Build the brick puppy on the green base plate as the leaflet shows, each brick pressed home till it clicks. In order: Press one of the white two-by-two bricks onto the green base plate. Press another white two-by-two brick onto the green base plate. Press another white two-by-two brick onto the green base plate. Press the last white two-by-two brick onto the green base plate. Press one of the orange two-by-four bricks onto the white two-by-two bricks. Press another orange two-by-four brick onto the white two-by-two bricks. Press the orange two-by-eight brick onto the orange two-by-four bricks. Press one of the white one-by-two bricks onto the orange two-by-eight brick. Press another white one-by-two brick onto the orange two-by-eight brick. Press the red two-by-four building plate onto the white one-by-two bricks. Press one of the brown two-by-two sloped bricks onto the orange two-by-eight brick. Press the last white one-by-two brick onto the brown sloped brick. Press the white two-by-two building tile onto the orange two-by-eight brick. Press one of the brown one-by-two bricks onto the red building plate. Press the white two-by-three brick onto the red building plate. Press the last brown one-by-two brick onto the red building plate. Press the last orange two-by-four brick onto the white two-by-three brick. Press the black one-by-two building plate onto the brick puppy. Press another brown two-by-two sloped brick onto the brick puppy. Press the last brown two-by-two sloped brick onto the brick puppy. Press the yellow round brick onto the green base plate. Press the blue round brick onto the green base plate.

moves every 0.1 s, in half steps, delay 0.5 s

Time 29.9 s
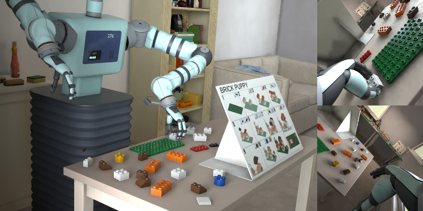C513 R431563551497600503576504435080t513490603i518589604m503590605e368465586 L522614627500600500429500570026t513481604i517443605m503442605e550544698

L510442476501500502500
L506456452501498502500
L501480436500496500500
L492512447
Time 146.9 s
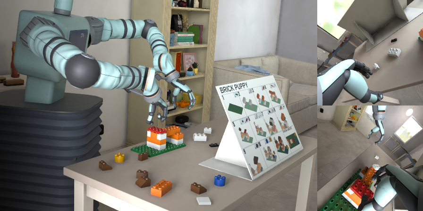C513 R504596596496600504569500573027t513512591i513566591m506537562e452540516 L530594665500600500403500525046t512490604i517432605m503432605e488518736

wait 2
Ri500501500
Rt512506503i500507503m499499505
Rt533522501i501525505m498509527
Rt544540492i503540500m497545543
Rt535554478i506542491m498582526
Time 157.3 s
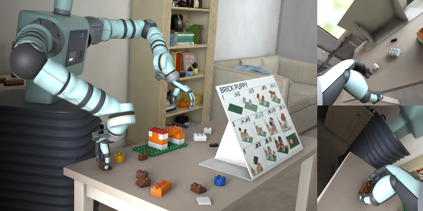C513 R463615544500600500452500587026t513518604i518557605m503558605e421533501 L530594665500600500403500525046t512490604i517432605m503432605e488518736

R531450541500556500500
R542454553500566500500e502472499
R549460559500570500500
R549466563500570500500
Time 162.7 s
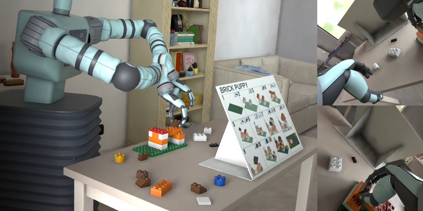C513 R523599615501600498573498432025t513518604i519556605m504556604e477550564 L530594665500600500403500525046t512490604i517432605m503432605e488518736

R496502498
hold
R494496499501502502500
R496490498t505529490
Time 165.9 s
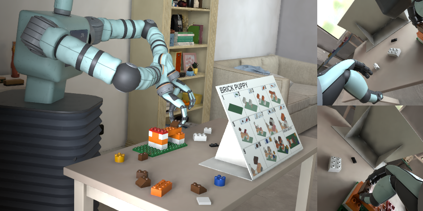C513 R523599615502600499573498431026t513518604i519556605m504557605e477550563 L530594665500600500403500525046t512490604i517432605m503432605e488518736

R500498497500500500500
R499498498
R499502498500500500500
hold
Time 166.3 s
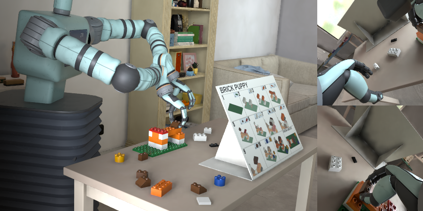C513 R523600615503600499573498431025t513518604i519556605m504557604e477550563 L530594665500600500403500525046t512490604i517432605m503432605e488518736

hold
hold
Lm500500501
Lt500501501i500498501m500502500
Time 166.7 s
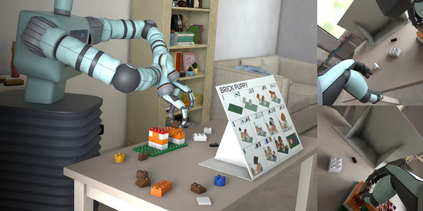C513 R523600615502600500573498431025t513518604i519556605m504557605e477550563 L530594665500600500403500525046t512490604i517432605m503432605e488518736

Lt500506501i499491501m500514494
Lt500514501i497485500m501528477
Lt501518499i496484499m502527466
Lt501515498i497487498m502518465
Li498493498m501507481
hold
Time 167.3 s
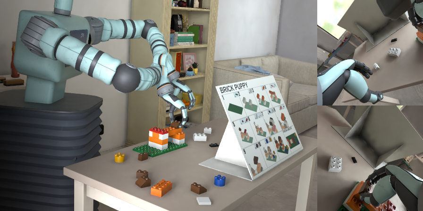C513 R523600615502600500573498431025t513518604i519556605m504557605e477550563 L530594665500600500403500525047t512491604i517430606m503433605e488518736

Lm500501496
Rt502525493i499484495m500492498 L499498498t500499500i500502500m500500496
R496500498t501511498i499493498m500496499 L510498493t500495501i500505501
R496496498t500499500i500501500m500501500 L525496490500502500500
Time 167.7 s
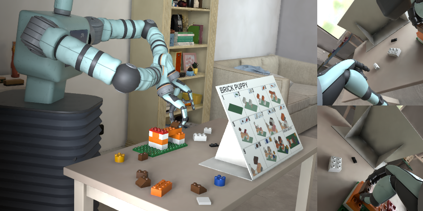C513 R523600615502600500573498431025t513518604i519556605m504557605e477550563 L530594665500600500403500525059t513509604i514412604m505462569e488518736

Ri500501500 L543498485500504500500t500494501
R497496500t500498500i500501500m500502500 L557504477500506500500t500484502i500510501m500500498
R497484500t500498500i500502500m500502500 L567510473500506500500t499498500i499497498m500500501
R498468497t500496500i500504500m500504500 L571516472502506499500t500488501i500505500m500500499
R496452491501492502500t500494500i500507500m500507500 L564520477500506497500t500506499i500488497m500500501
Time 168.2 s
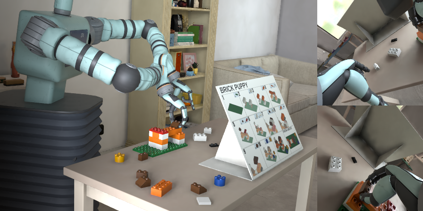C513 R523600615502600500573498431026t513518604i519557605m503557605e477550563 L531594665500600500403500525056t513509604i513417606m505464563e488518736

R494438485500480503500t500497500 L551522482499506498500t500499500i500494499e521518456
R490438465498464501500i499504500 L534518486t500507499i500489498
R487444443501450502500i499502500 L522512489500502497500i500495498
R485458433500448503500t500501500 L510508493
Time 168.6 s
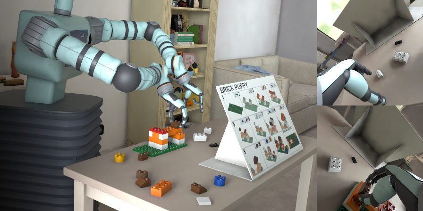C513 R523599615502600500573498431031t513515604i519559605m503559605e477550562 L544596661499600500404499529040t513498605i513428608m505464561e493520729

R484472435500450503500
R487482443500458503500
R489486454498466501500
R490488465498474501500
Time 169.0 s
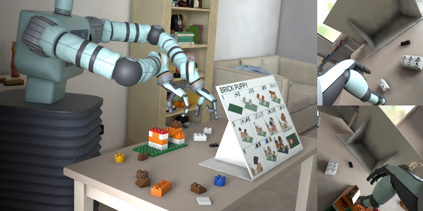C513 R522587611501600500583499444042t512511604i518565605m503566605e477544554 L556601657499600500405499532045t513499605i513421607m505464562e497523720

R493490476500482500500
R495492486500492500500
hold
hold
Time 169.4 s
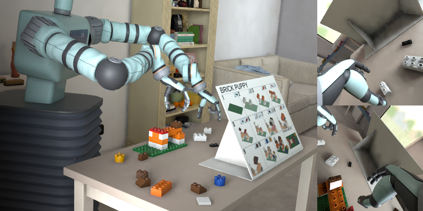C513 R519580597500600500598500478042t513512604i518566605m503566605e468543534 L557602656500600500406500533050t513503605i513418605m505464562e498525719

hold
hold
hold
R498498501
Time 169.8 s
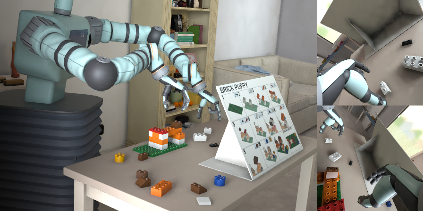C513 R518579591500600500600500492041t513512604i518566605m503566605e462542526 L557602656500600500406500533050t513503605i513418605m505464562e498525719

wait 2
L498512501t500498500i500502500
L497528502t500493500i500508500
L497538502t500488500i500513500
L498544501t500488500i500512500
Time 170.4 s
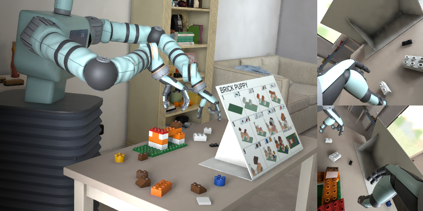C513 R518579591500600500600500492041t513512604i518566605m503566605e462542526 L557602656500600500406500533050t513503605i513418605m505464562e498525719

L497538500t500489500i500512500
L498524501t500490500i500512500
L497510500t500491500i500512500
Lt500491500i500507500
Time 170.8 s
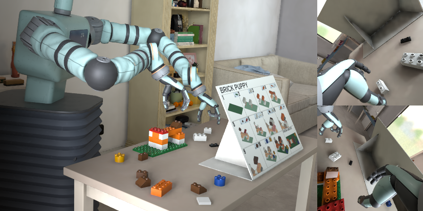C513 R518579591500600500600500492041t513512604i518566605m503566605e462542526 L557607656500600500406500533043t513499605i513423605m505464562e498527718

Lt500491500i500505500
Lt500499499i500504499
Lt500494498i501511497m500500498
Lt501487496i502518494m500500497
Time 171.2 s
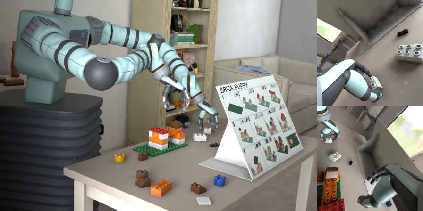C513 R518579592500600500600500492041t513512604i518566605m503566605e462542526 L558614656500600500406500533023t513486605i513438605m505464562e497533717

Lt501484496
Lt501482496i502517495m500500497
Lm500500497
hold
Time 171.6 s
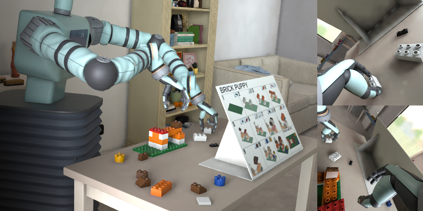C513 R518579591500600500600500492041t513512604i518566605m503566605e462542526 L557615656500600500406500533017t513483605i513441606m505464562e497534717

Lt502482496m500500497
hold
hold
R496492483 L497478500500502500500m500500498
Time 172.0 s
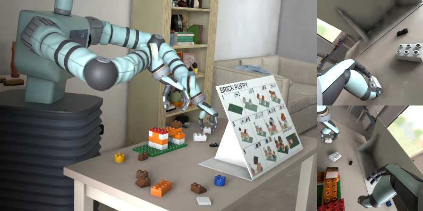C513 R518579591500600500600500492041t513512604i518566605m503566605e462542526 L557615656500600500406500533016t512483604i512444605m505463559e497534717

R494486463 L494458495
R488486440 L481442479500506500500
R485490423 L466430463500512500500m500499499e504454499
R485496423 L449430441500518500500
R486504432 L433436422500522500500
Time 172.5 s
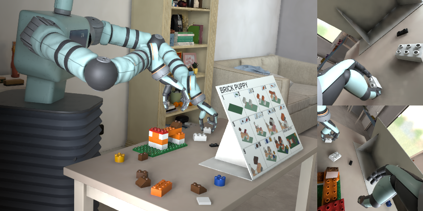C513 R518579591500600500600500492041t513512604i518566605m503566605e462542526 L557614656500600500406500533016t513483604i512444605m505463555e497534717

R490508448 L425448414500522500500
R494508467 L424460412500522503500
R497504485 L426470415500522503500e514484454
R498498497500498500500 L431476419500522500500e513488449
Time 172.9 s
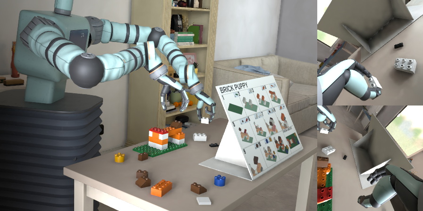C513 R516576577500600500600500492041t513512604i518566605m503566605e454540517 L552601650500600500408500540016t513483604i512444605m505463554e498526718

L440484432500520500500e511498453
L450494447498516501500e508504463
L470506467498510501500
L485514486498506501500
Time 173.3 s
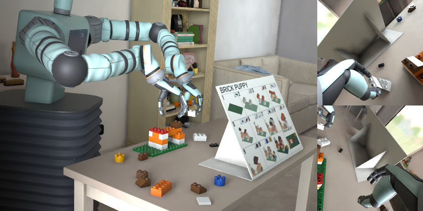C513 R514579567500600500600500492041t513512604i518566605m503566605e445538511 L536591631500600500416500555017t513483604i512444605m505463553e500520713

L493510497
L497500502500502500500
hold
hold
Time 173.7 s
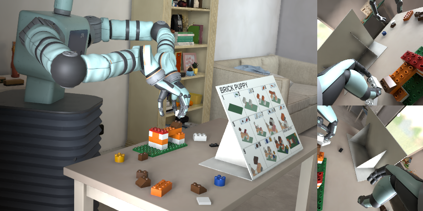C513 R514579566500600500600500493041t513512604i518566605m503566605e444538510 L524589617500600500424500565017t513483604i512444605m505463553e502519703

hold
Lt500482496m500500499
L500498503
L501498504
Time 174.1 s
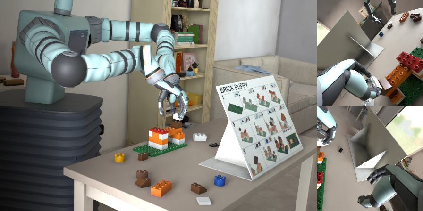C513 R514579567500600500600500493041t513512604i518566605m503566605e444538510 L523591615500600500426500567017t513483604i512444605m505463553e503521701

hold
hold
hold
L497498502499498498500
L494498502499496498500
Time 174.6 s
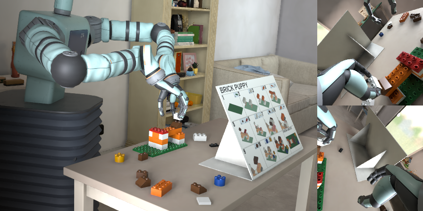C513 R514579567500600500600500493041t513512604i518566605m503566605e444538510 L523591616500600500426500567017t512482604i512444605m505463552e503520701

L496500501500494500500
L496502501
L497502502
L498500501
hold
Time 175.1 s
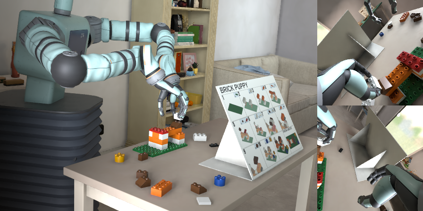C513 R514579567500600500600500493041t513512604i518566605m503566605e444538510 L523591616500600500426500567017t511482604i512444605m505463552e502521702

hold
hold
L498498501t503483496
L498500501497500500500
